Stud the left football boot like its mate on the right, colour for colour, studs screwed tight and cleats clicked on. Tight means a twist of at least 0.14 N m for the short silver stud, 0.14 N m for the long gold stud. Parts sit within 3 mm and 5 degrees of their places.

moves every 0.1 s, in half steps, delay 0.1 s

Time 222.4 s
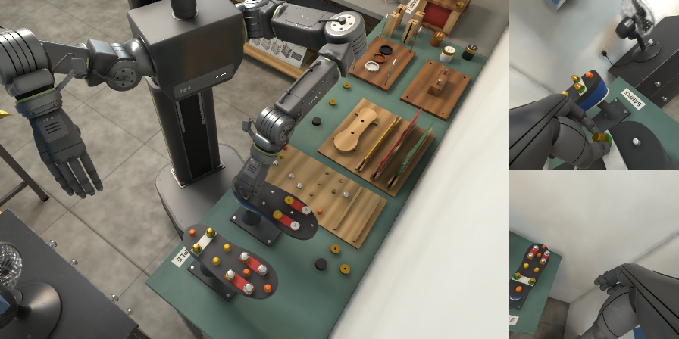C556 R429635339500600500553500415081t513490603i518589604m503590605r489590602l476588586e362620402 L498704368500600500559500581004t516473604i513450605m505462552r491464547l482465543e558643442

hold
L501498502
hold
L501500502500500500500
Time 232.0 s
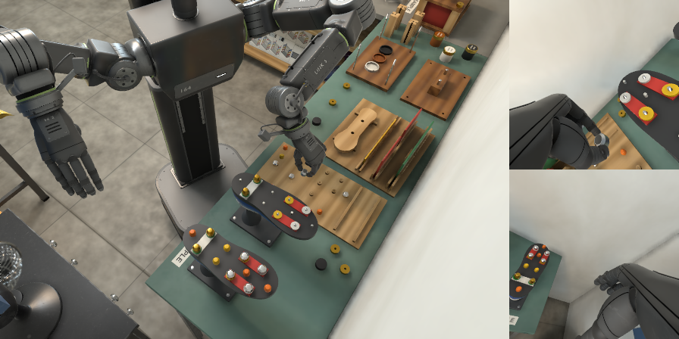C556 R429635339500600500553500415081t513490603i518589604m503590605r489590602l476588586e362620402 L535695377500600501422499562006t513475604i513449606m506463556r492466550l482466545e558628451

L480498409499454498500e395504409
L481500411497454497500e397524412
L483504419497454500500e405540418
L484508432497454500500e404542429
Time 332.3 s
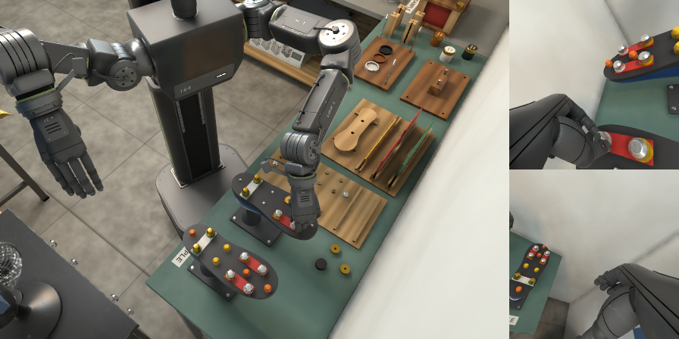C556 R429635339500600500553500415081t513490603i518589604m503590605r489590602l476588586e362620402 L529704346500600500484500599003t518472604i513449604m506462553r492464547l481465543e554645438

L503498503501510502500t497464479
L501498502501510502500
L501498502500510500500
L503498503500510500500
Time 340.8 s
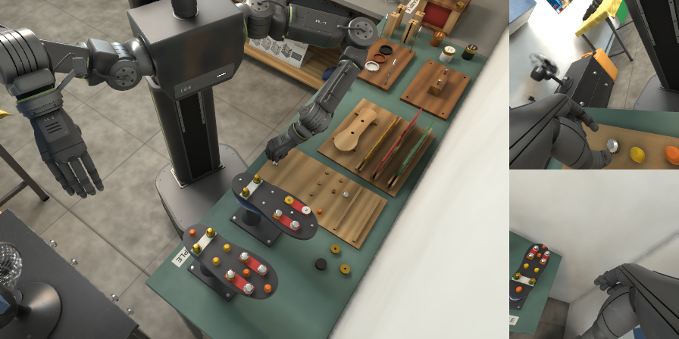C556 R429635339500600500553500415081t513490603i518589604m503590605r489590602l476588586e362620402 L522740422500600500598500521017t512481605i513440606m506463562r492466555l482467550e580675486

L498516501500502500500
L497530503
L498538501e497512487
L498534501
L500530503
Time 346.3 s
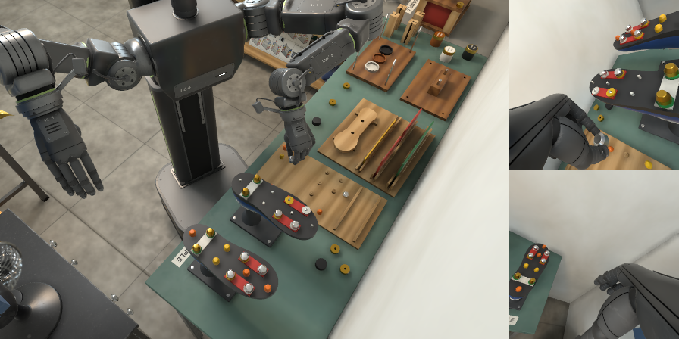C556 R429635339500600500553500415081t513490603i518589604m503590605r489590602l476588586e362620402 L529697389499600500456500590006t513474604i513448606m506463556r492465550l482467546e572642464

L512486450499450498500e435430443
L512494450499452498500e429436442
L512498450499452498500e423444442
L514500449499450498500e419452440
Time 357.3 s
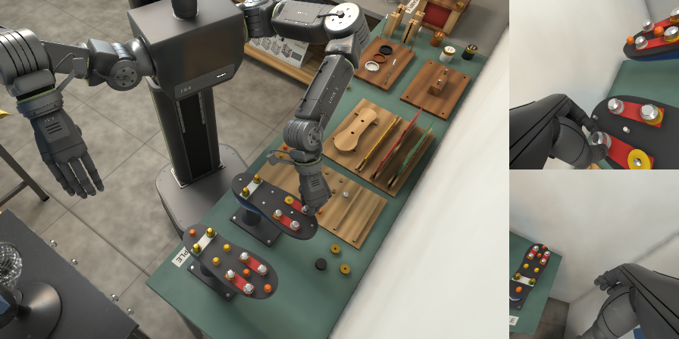C556 R429635339500600500553500415081t513490603i518589604m503590605r489590602l476588586e362620402 L536705356500600502472498596005t512473604i513448605m506462553r491466548l482466543e557637444

L501496504497636503500t501488496r500499499
L503496503495636504500
L503496503495638504500
L500496503497626505500i503518494r500499499l500499500e468574448
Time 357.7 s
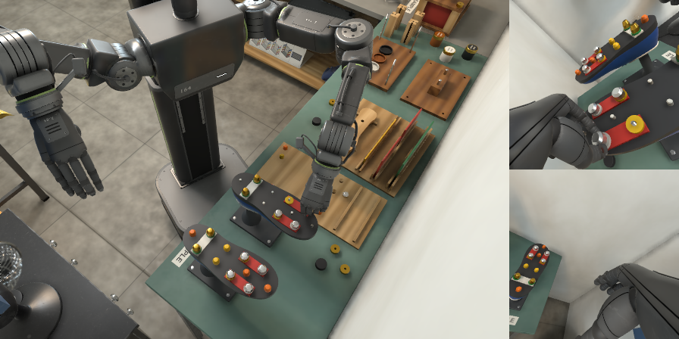C556 R429635339500600500553500415081t513490603i518589604m503590605r489590602l476588586e362620402 L536704356502600502547498588005t512473604i513448605m506462553r491465547l482465543e565651448

L498496504497586505500
L498496504498528504500t500493498i502510497
L500498506498456501500t500498500i500501500r500501500l500501500
L502498506500404500500t500499500i500498500e528444545
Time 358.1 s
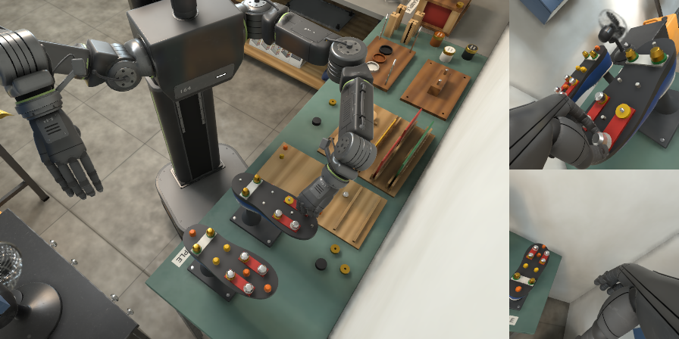C556 R429635339500600500553500415081t513490603i518589604m503590605r489590602l476588586e362620402 L536704356500600500579500562006t513474604i513448606m506462553r492464547l482465543e562660442

L500498506500376500500t500501500i499498500
L500498506498370501500t501502499i500498499
L498498504497368503500t501503499i500499499
L498498504496368501500t500503500i500497500
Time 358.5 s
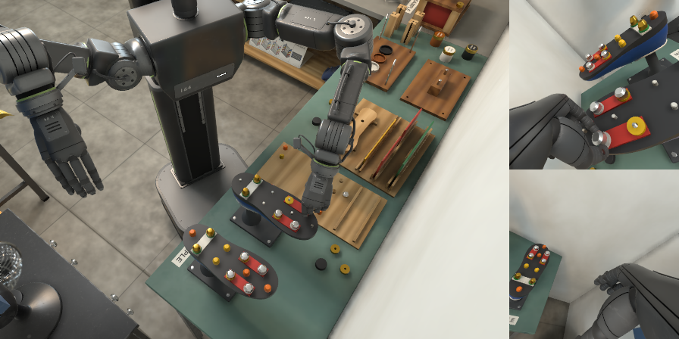C556 R429635339500600500553500415081t513490603i518589604m503590605r489590602l476588586e362620402 L536704357501600502523498597009t513475604i513444605m506462553r492465547l481466543e565648448

L500496503496364501500i500498500e433426460
L501496502496360498500m500500502r500500501l501500501
L503496500496356498500t500501500m500501505r500501505l501502502
L503496500497354497500t500498500i500502500m500501509r500501508l501502507
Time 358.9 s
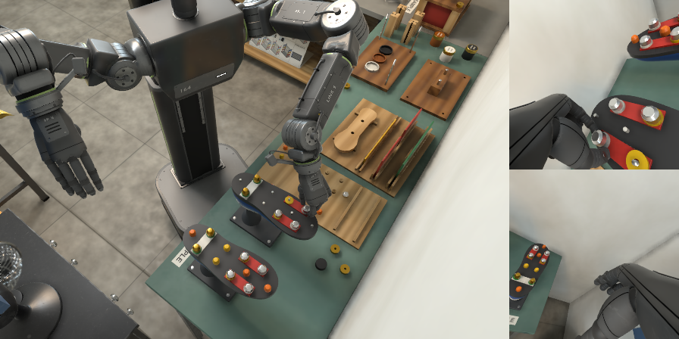C556 R429635339500600500553500415081t513490603i518589604m503590605r489590602l476588586e362620402 L536704357499600501448499586013t513478604i513442605m506462554r492466548l482466543e556635443

L500498503500354497500t500496500i500505500e394506420
L497500505500360497500e375504420
L494498505500396497500t500501500i500505500e394500441
L495496504500446497500i501505500
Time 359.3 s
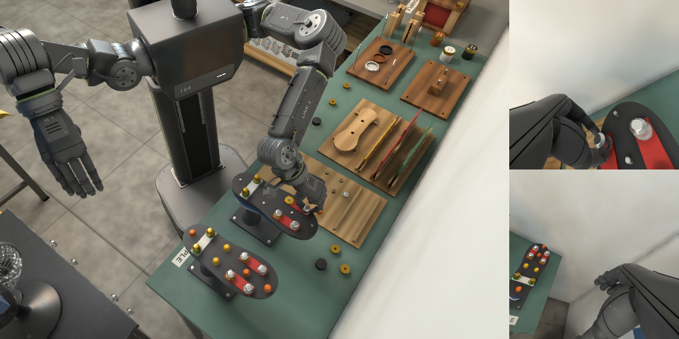C556 R429635339500600500553500415081t513490603i518589604m503590605r489590602l476588586e362620402 L537705357500600500402500522010t511477604i513447605m506463562r492466555l482468550e540634431

L497498503500516500500t502498500i500501500
L501498504501578502500t501492499i501506498m500500499r500500499l500499499e557482538
L500500506501620502500t502487497i502511496m500500497r500500498l500500498e602498560
L498498504500638500500t501484495i502514495r500500497e621518572
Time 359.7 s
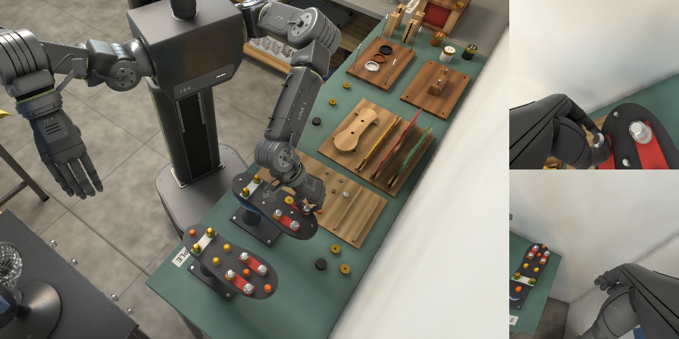C556 R429635339500600500553500415081t513490603i518589604m503590605r489590602l476588586e362620402 L536704356500600500405500532007t513476605i513449605m506463562r492466555l482467549e536632430

L498498504498644501500i502513495m500500497l501500498
L498498504498644501500i502514495m500500497r500500498l501499498
L498498504498642501500t499487496r500500498e582540564
L498496504498638501500m500500497r500500498l500500498
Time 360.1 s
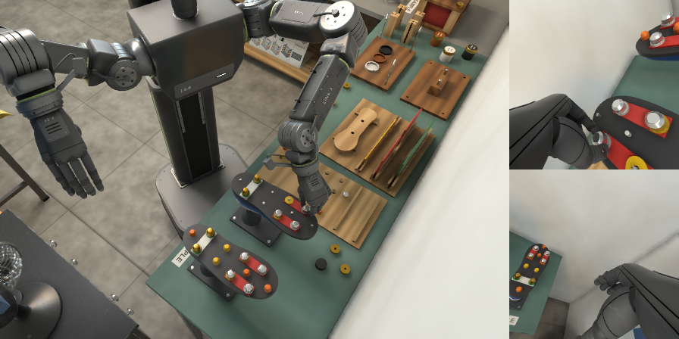C556 R429635339500600500553500415081t513490603i518589604m503590605r489590602l476588586e362620402 L536705357500600501458499591005t514473604i513448605m506463558r492466552l483467547e555635442

L500496503497634503500
L500496503497632503500i503516494m500500498r500500498l500500498
L503498503497634503500m500500498r500500498
L503498503498640504500
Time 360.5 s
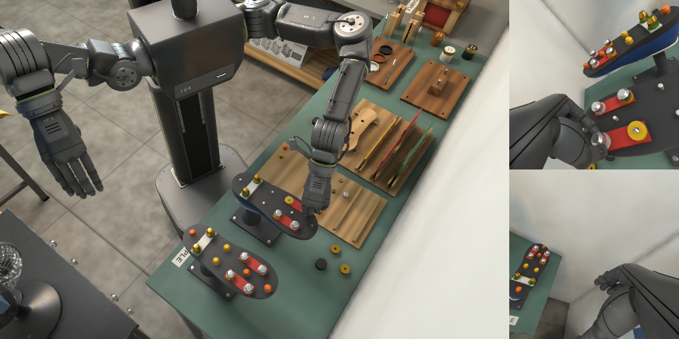C556 R429635339500600500553500415081t513490603i518589604m503590605r489590602l476588586e362620402 L536704356502600502533498594005t512473604i513448605m506463555r492466550l482467545e564646448

L501498504497620505500
L500498506497578508500m500499498r500499499l500499499
L500498506497512505500t500494499i501508498m500500499
L501498504498444501500t500499500i500499500m500500501r500500501l500500501e522474531
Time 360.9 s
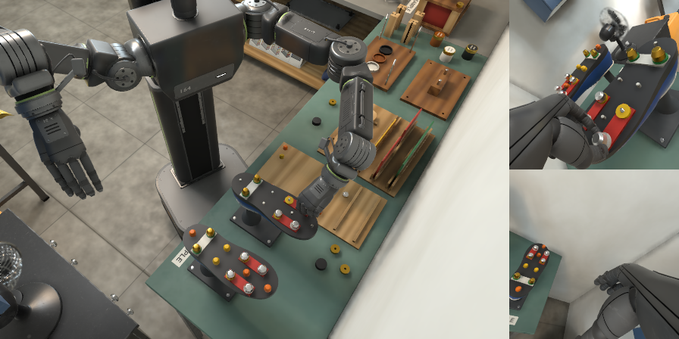C556 R429635339500600500553500415081t513490603i518589604m503590605r489590602l476588586e362620402 L536705356500600500580500560006t512474604i513448605m506462553r492466548l482466544e562660442

L501496504500396500500t500501500r500501501l500501501
L500498506500374500500i500499500
L498498504498368501500t501503500i500499500
L498498504496366501500t501503500i500498500e465396496
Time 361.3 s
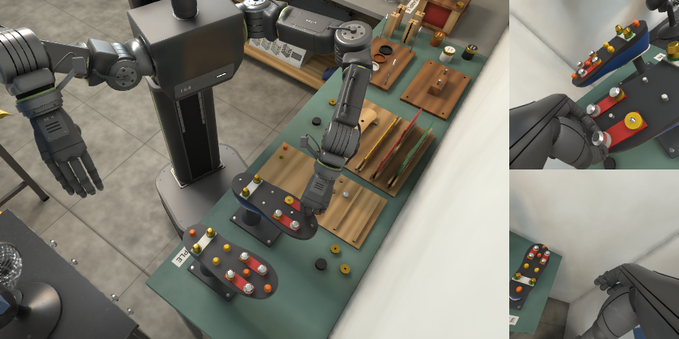C556 R429635339500600500553500415081t513490603i518589604m503590605r489590602l476588586e362620402 L536704357501600502537498593008t512475604i513445606m506463554r492467549l482467544e565652448

L498498504496364501500
L500496503496360501500i500498500e431430454
L501496502496356498500t500501500m500501503r500500502l500500501
L503496500497354497500t500501500m500501504
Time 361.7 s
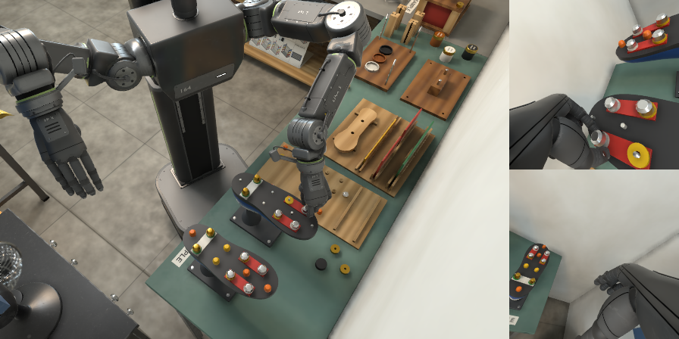C556 R429635339500600500553500415081t513490603i518589604m503590605r489590602l476588586e362620402 L536705357499600501461498592012t513477604i513443606m506463554r492467549l482467544e559637445

L501496502497354497500t500497500i500506499m499500507r500499506l501500505
L500498503500354497500t500496500e387504418
L498498504500368497500i500506500e372496426
L495496504500410497500t501501500i500504500
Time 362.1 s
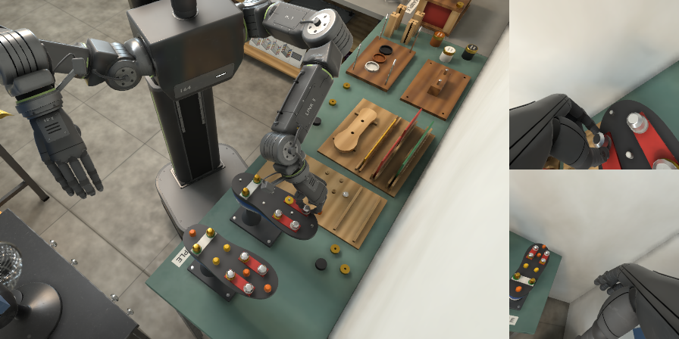C556 R429635339500600500553500415081t513490603i518589604m503590605r489590602l476588586e362620402 L537705357499600500406499534009t511477604i513447605m505463561r492466555l482467549e544635433

L495494504500452497500t502499500l500500501
Lt501494498i500504498
Lt501489497i501510496m500500497r500500497l500500498
L498498504
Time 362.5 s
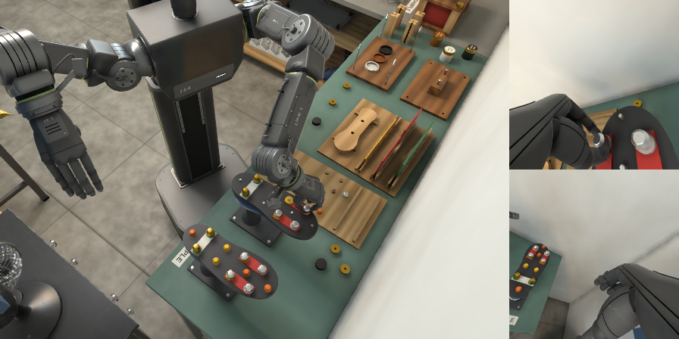C556 R429635339500600500553500415081t513490603i518589604m503590605r489590602l476588586e362620402 L536704357500600500400500505007t513476604i513449605m505463562r492466555l482467550e533635427

Lt501494499i501504499
L500498503500502500500m500500497r500500498l500500498
L500498503500534500500r500500498
L501498502498578501500t500495499i500506498m500500497r500500498l500500498
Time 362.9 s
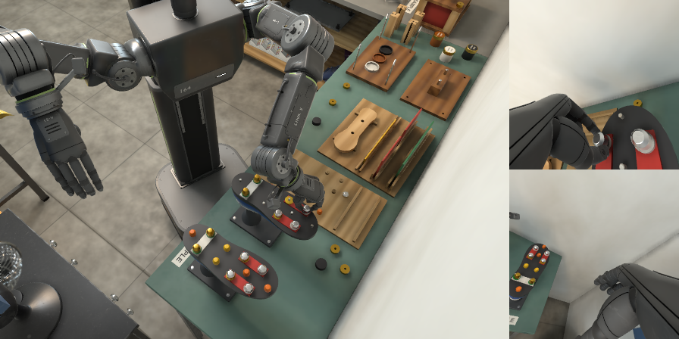C556 R429635339500600500553500415081t513490603i518589604m503590605r489590602l476588586e362620402 L536704357501600500400501506007t513475604i513449605m505463558r492466552l482467547e532635427

L500500503500616503500e595488561
L498500504500636503500t500494499i501506498m500500498r499499498l500499498e624520573
L498498504498642501500t500492498i501507498
L500498503498644501500t500492498i502510497m500500498r500499498
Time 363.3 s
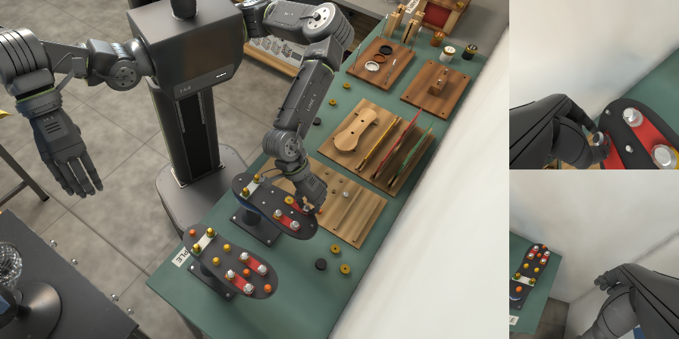C556 R429635339500600500553500415081t513490603i518589604m503590605r489590602l476588586e362620402 L536705357500600501423499564006t513474604i513448605m505463555r492465550l482466545e545633435

L498498504498644501500t500491497i502512496r500499498l500499499
L498498504498642501500t500490497i502514495m500500498l500499499
L500498503497638503500t500489496i502516494l500499499
L501498504497634503500t501490497i503516495
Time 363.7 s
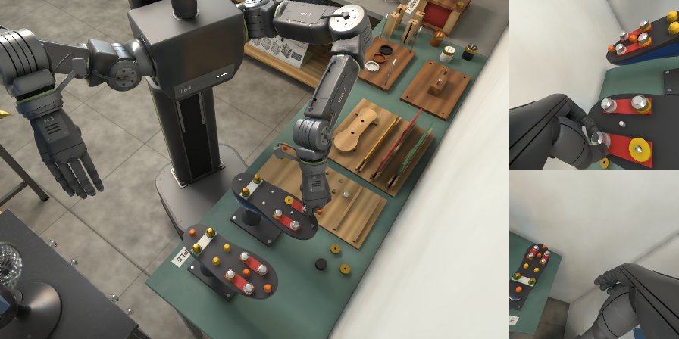C556 R429635339500600500553500415081t513490603i518589604m503590605r489590602l476588586e362620402 L536705357500600502494498600005t512473604i513447605m505463553r492464548l482465544e561640446

L503498503497634503500
L503498503497638503500e487590461
L498498504497622505500i502516494
L497498505498582507500
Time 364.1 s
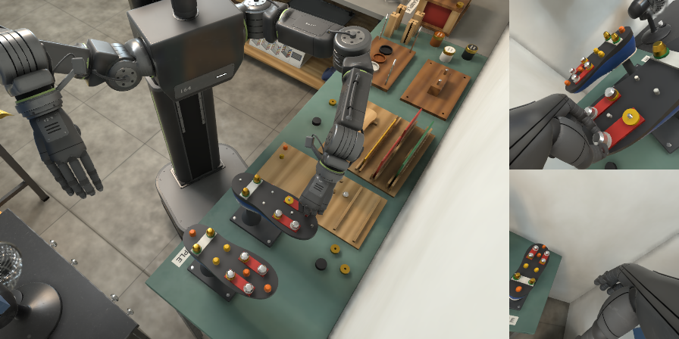C556 R429635339500600500553500415081t513490603i518589604m503590605r489590602l476588586e362620402 L536704356503600501565497576005t513473604i514448606m505463553r492464548l482465543e565655446

L500498506498520507500t500494498i501508497
L501498504500450503500t500499500i501500500
L502498506500400500500t500500499i501498501e528442545
L500498506500376500500t500501500i500498500
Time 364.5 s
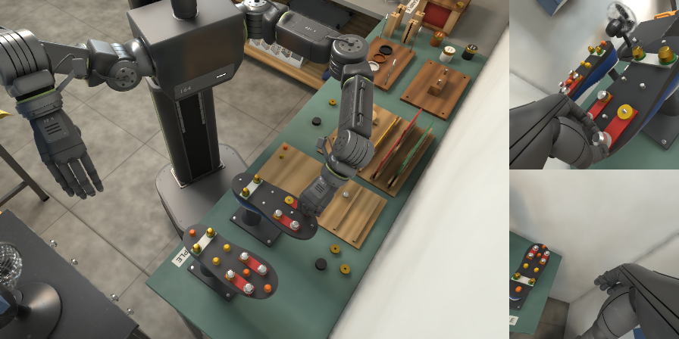C556 R429635339500600500553500415081t513490603i518589604m503590605r489590602l476588586e362620402 L536704356501600501569499572007t513474604i513447606m505463553r492464548l482465543e563659444

L498498504498368501500t500502500i500499500
L498498504497368503500t500503500i500499499
L498498504496368501500i500498500e448408476
L500498503496364501500i500498500
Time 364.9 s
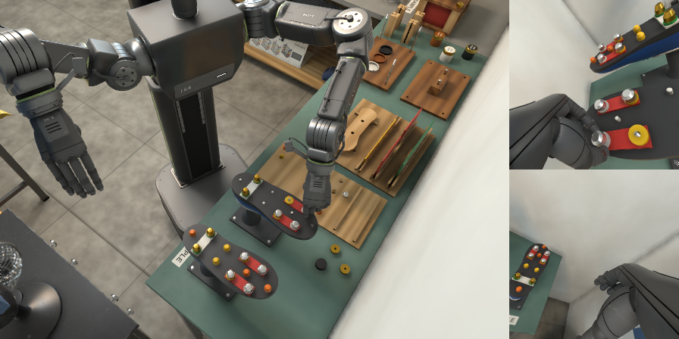C556 R429635339500600500553500415081t513490603i518589604m503590605r489590602l476588586e362620402 L536705357500600502502498600010t513476604i514444605m505463553r492464548l482465543e563644448

L501496502496360498500i500498500m500500502r500500501l500500501
L503496500497356497500t500501501m500500505l500501503
L503496500497354497500t500499501i499504500m500501509r500502508l501502507
L500498503500354497500t500497501i499505500l501502506e388500420
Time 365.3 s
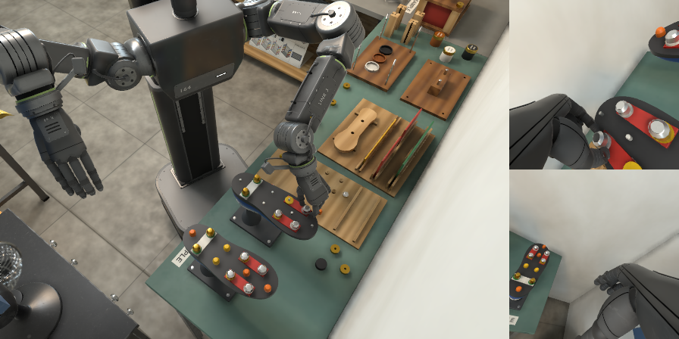C556 R429635339500600500553500415081t513490603i518589604m503590605r489590602l476588586e362620402 L536704356499600500430499572013t513478604i513442606m505463556r492465549l481466545e553635440

L497500505500362497500t500495500i500506500e372498423
L497496505500400497500t500499500i500507500e393494444
L495496504500452497500t501495499i500504499
L498498504500522500500t502490497i501507497m500500499r500500499l500500499e509492508
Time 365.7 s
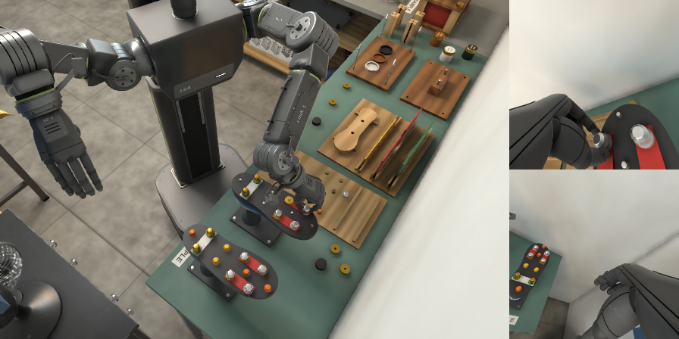C556 R429635339500600500553500415081t513490603i518589604m503590605r489590602l476588586e362620402 L536704357500600500401500510008t511477605i513449606m505464562r492466556l482467550e535634429

L500498503500582500500t502486496i502512495m500500497r500500497l500500498
L501498504501622502500t502485495i503514494l501500498e605500563
L498496504501638502500t501484495i502513495m500500497r500500498l501500498
L497496503498644501500m500500497r500500498l501500498
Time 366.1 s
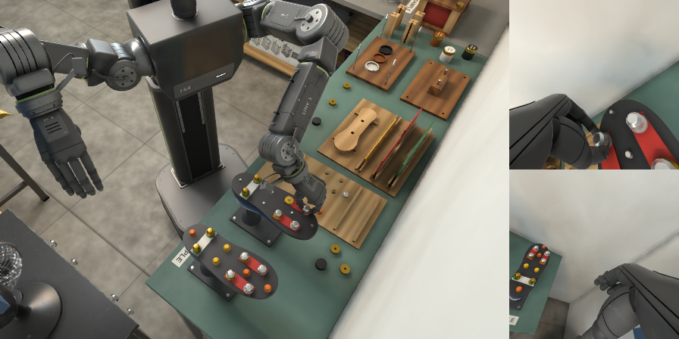C556 R429635339500600500553500415081t513490603i518589604m503590605r489590602l476588586e362620402 L536705357500600501414500551005t513475604i514450605m505464559r492466553l482467548e541632433

L497496503498646501500t501486496i502514495r500500498l500500498
L498496504498642501500t500486496i502514495m500500497r500500498l500500498
L498496504498638501500
L498496504497634503500m500500498r500500498l500500498
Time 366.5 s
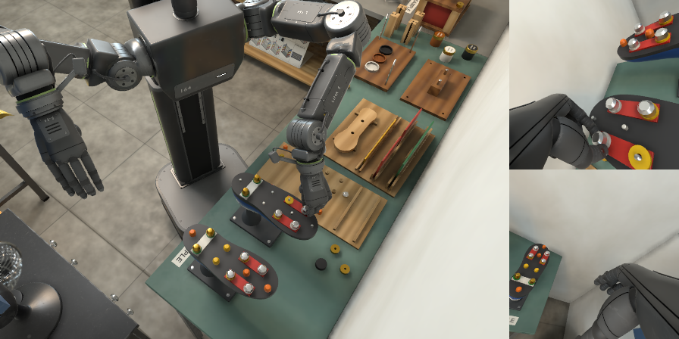C556 R429635339500600500553500415081t513490603i518589604m503590605r489590602l476588586e362620402 L536705356500600502479498598005t512473604i513448605m505463556r492467551l482467546e558637445

L500496503497634503500t501489496m500500498r500500498
L503496503495636504500
L503498503497640505500t502488496i503517494m500499498r500499499l500499499
L498498504497616505500
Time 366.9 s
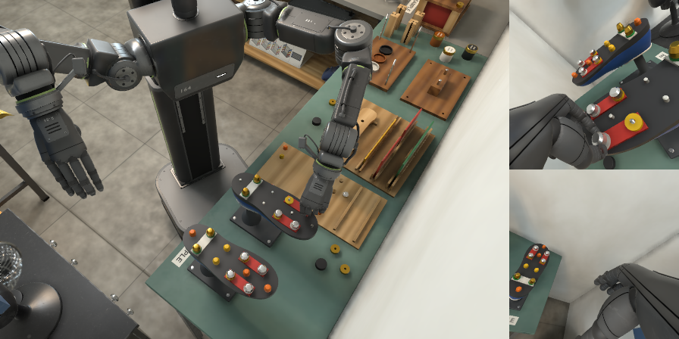C556 R429635339500600500553500415081t513490603i518589604m503590605r489590602l476588586e362620402 L536705356502600502552497585005t512473604i513448605m505463554r492467549l482467544e565651447

L498496504497572505500t501489497i503516495
L500496506497504503500t500494499i501507498
L501496504499438498500t500499500i499499500m500501501r500501500l500501500e523468533
L502498506499392498500t500500499i499498500
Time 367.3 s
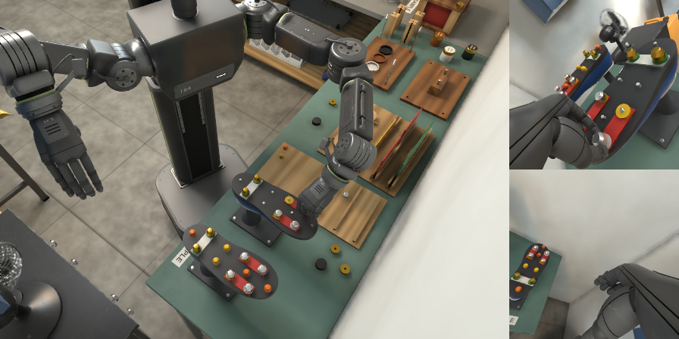C556 R429635339500600500553500415081t513490603i518589604m503590605r489590602l476588586e362620402 L536705356500600501577500564006t511474604i513448606m505462553r492466548l482466544e562660442

L500498506497372500500t501501500i500498500e513406539
L498498504497368503500t501502500i500499500
L498498504497370503500t500504500i500498499
L500498503496370501500t500503500i500497499e447416472
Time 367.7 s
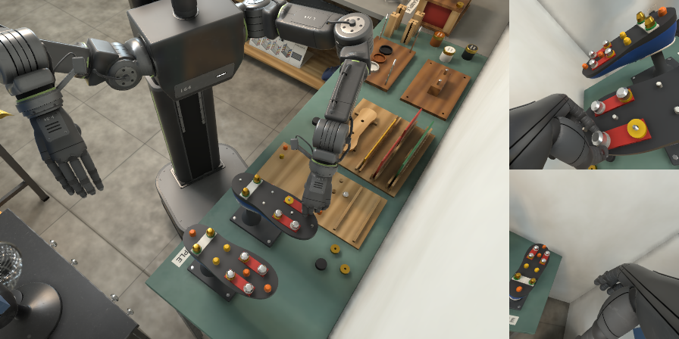C556 R429635339500600500553500415081t513490603i518589604m503590605r489590602l476588586e362620402 L536705357501600502517498599009t512475604i513444606m505463554r492467548l482467544e565647448

L500496503497364500500i500498500
L501496502496358498500m500500503r500500502l501500501
L501496502497354497500t501501500m500500505r500500504l500499503
L501496502497354497500t501496500i500504500m500500508r500499507l500500506
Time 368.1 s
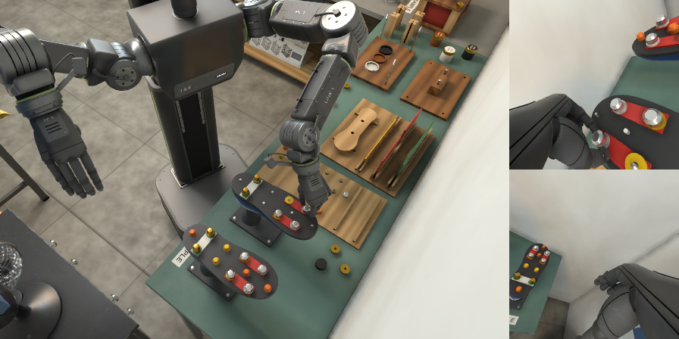C556 R429635339500600500553500415081t513490603i518589604m503590605r489590602l476588586e362620402 L536705357499600501443498582012t512478604i513442606m505464555r492467549l482467544e556636443

L500498503499354496500i500506500e385500419
L498498504500368497500i500506500e372494426
L497496505500410497500t501501500i501506500
L497494503499452498500t502496499i501504499
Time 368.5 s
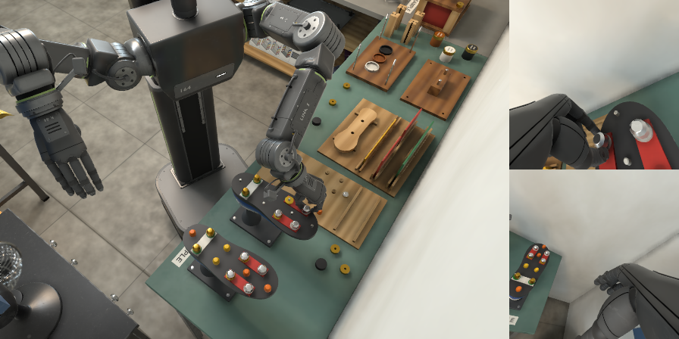C556 R429635339500600500553500415081t513490603i518589604m503590605r489590602l476588586e362620402 L537705357500600500402500518009t511477605i513448606m505464562r492466555l482467550e539635430

Lt502490498i501508497m500500498r500500498l501500499e474500488
Lt501488497i501511496m500500497l501500498
L498498504t501493498i501505498r500500497
Lm500500497l500500498
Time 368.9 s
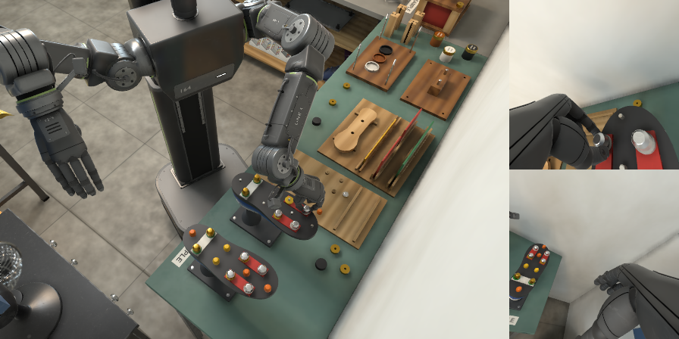C556 R429635339500600500553500415081t513490603i518589604m503590605r489590602l476588586e362620402 L536704357500600500400500504006t512475604i513450605m505463560r492466554l482467549e532634427

L500498503500502500500r500500498l500500498
L500498503500534500500t500495499m500500497r499500498l500500498
L503498503500578500500r499500498l500500498e561484537
L500500503501616502500m500500498r500500498l500499498e596492559
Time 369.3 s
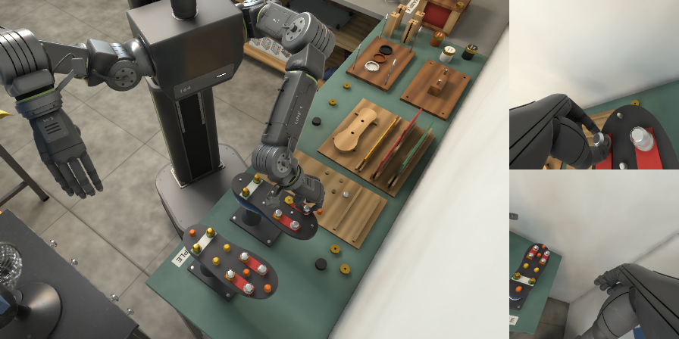C556 R429635339500600500553500415081t513490603i518589604m503590605r489590602l476588586e362620402 L536705356500600500401500514006t513475604i513448605m505463557r492466551l482467546e533634428

L498500504501636502500r500499498e624520573
L498498504498642501500t501492498i501507498m500499498
L500498503498644501500t500492498i501509497r500499499l500499499
L498498504498644501500t500491497i501511496m500499498r500499498
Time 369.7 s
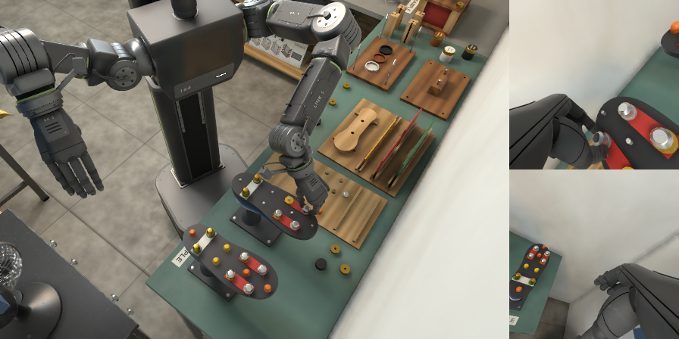C556 R429635339500600500553500415081t513490603i518589604m503590605r489590602l476588586e362620402 L536705357500600501437499578006t513474604i513448605m506463555r492465549l482466545e550634438

L498498504498642501500t500490497i502513496l500499499
L500498503497640503500t500489497i503515495
L500498503495636504500i503516494r500499499l500500499
L501498502495636504500
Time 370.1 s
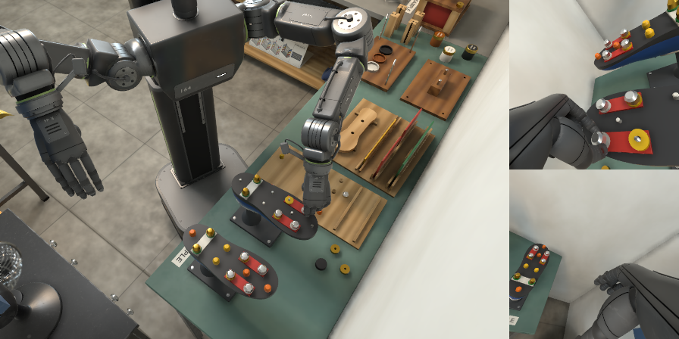C556 R429635339500600500553500415081t513490603i518589604m503590605r489590602l476588586e362620402 L536705357501600503513497599005t512473604i513447605m506462553r492464547l482465543e563643448

L503498503495638504500
L498498504497622505500i502515495e468568448
L500498506497582505500
L500498506498520504500t500494498i501508497
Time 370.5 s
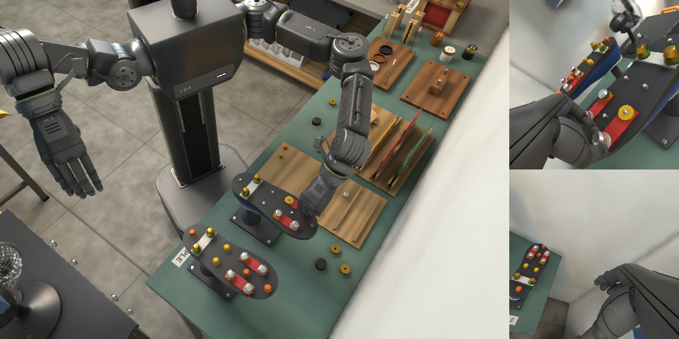C556 R429635339500600500553500415081t513490603i518589604m503590605r489590602l476588586e362620402 L536705356501600501576499566006t513473604i513448605m506462553r492464547l481465543e563658444

L500498506498450501500t500499500i500501500
L501498504500400500500t500501500i500499500
L500498506499376498500i500499500e516416539
L498498504497368500500t501502500i501499500
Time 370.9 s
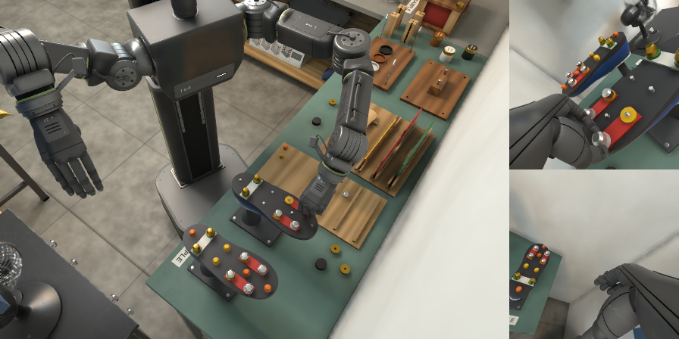C556 R429635339500600500553500415081t513490603i518589604m503590605r489590602l476588586e362620402 L536705356501600501556498583008t512474604i513446606m506462553r492464547l481465543e565656446

L500498503496368501500t501503500i501499500e466392498
L500498503496368501500i500499499
L500496503496364501500t500502500
L501496502496360498500
